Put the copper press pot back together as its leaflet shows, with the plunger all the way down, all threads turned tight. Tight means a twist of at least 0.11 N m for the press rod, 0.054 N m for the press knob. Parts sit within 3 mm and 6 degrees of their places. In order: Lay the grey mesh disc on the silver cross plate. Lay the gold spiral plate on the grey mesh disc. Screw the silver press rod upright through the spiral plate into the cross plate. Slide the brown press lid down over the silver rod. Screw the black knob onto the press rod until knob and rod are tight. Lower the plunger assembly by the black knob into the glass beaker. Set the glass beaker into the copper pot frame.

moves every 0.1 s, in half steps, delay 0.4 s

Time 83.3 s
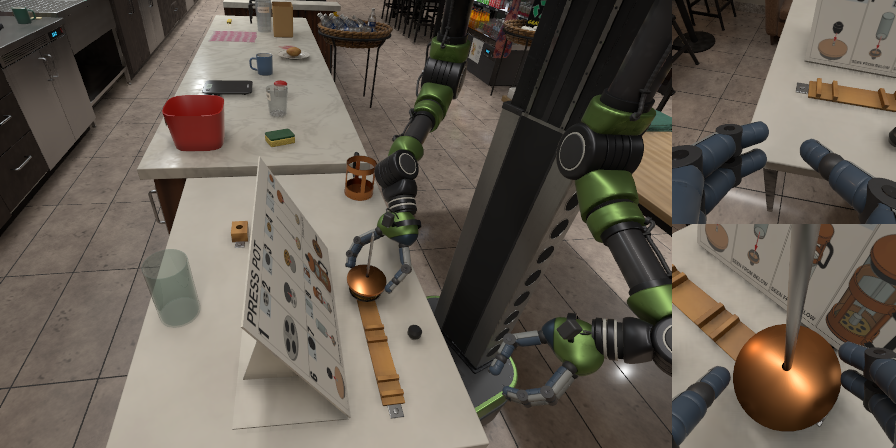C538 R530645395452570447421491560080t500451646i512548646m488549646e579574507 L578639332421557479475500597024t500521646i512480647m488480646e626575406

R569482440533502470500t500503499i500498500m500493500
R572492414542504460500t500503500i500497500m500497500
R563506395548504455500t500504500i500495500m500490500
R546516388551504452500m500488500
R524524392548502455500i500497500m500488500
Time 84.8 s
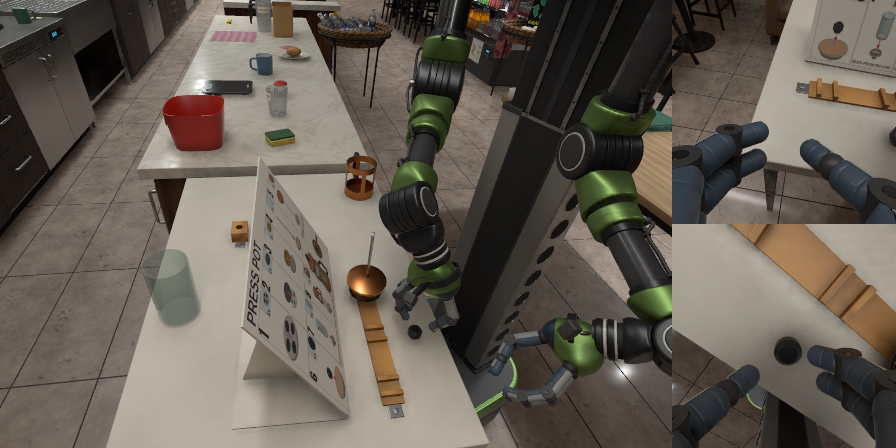C538 R552645366500600500421500561039t500472645i512526646m488531646e561565456 L579639332421557479475500597024t500521646i512480647m488480646e626575406

hold
hold
hold
R503498505
hold
hold
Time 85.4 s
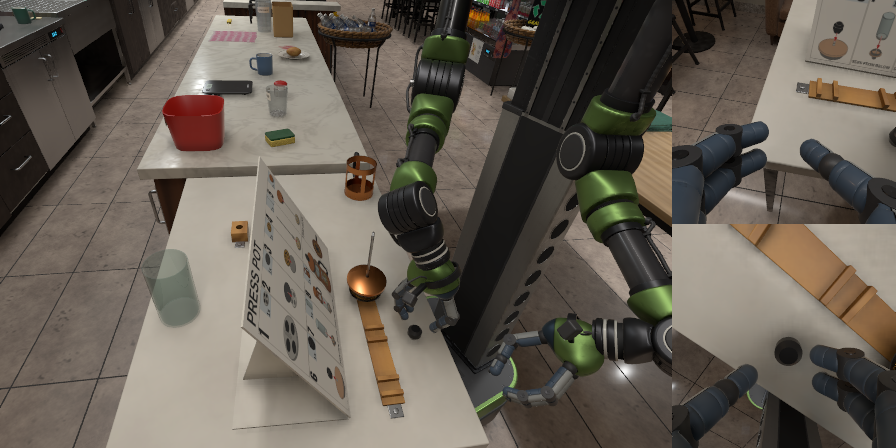C538 R552645366500600500421500561039t500471645i512528646m488528646e561565456 L579639332421557479475500597024t500521646i512480647m488480646e626575406

hold
R499504504500504500500
R499512504500510500500
R499522504500514500500
R499530504499518502500
R499534504499516502500
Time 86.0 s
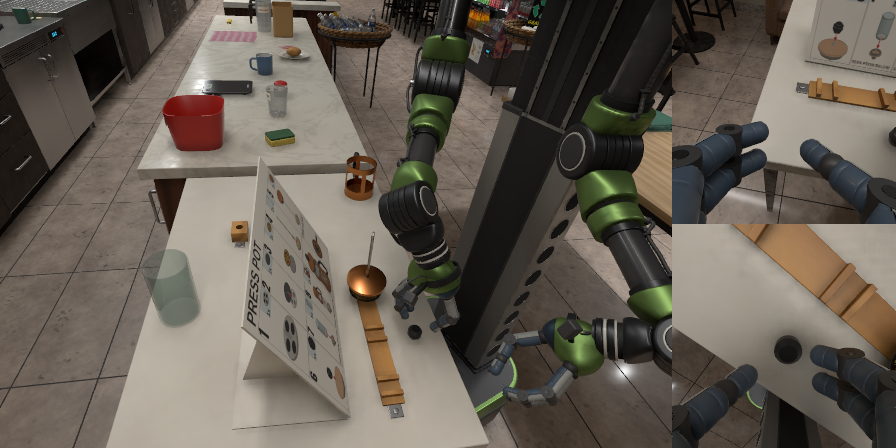C538 R552645366500600500421500561039t500471645i512528646m488528646e561565456 L579639332421557479475500597024t500521646i512480647m488480646e626575406

R501536504500514500500
R501532504498508499500
R501526504
R501520504
R501512502
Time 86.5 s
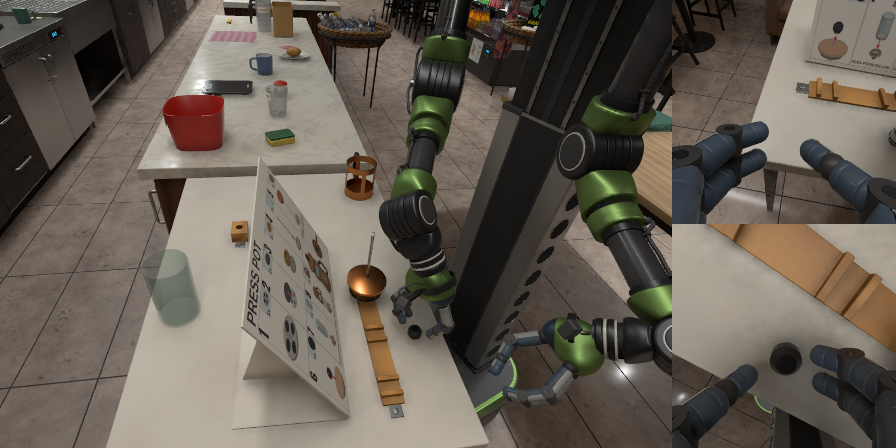C538 R551652366500600501429500570039t500471645i512528646m488528646e561565456 L579639332421557479475500597024t500521646i512480647m488480646e626575406

hold
hold
hold
Rt500504500i500496500m500496500
Rm500495500
